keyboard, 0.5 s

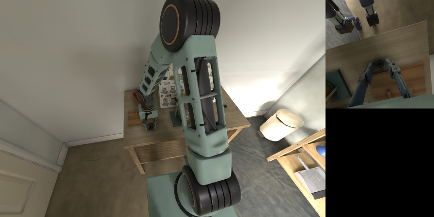R -77 663 412, 0 100 0, -98 0 -18, 43. Base. Head -10 50. Camera 691, 0 77 64, 100 0 0

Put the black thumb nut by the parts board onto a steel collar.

> f1 w1 x26
